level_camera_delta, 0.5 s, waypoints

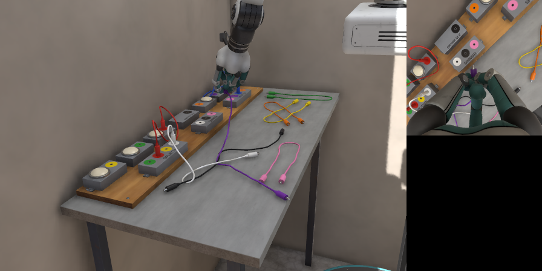R 50 321 1151, -24 89 39, 77 43 -48, 21, tips 0 21 113, -6 5 130, 7 9 145, 15 -16 86, -13 -3 146. Base. Camera 473, -2 38 92, 100 5 0

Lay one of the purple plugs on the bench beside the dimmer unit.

R529577543500527495499t500506491i491500491m489490491r497500507l512507492
